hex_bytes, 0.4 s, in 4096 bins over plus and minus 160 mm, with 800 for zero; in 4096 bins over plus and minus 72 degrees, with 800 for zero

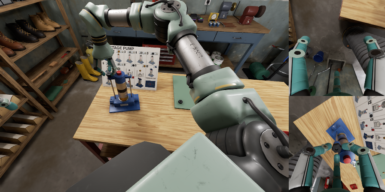R -184 367 498, 0 100 0, 88 0 47, 32, tips 0 -24 147, 20 12 147, -20 12 147. L -411 245 137, 0 100 0, 82 0 57, 142, tips 0 82 147, 71 -41 147, -71 -41 147. Base. Head -35 48. Camera 639, 0 74 67, 100 0 0

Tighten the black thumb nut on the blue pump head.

7FE8058087F87FB275C67800800800800800800800800800800800800800800800000800800800800800800800800800800800800800800
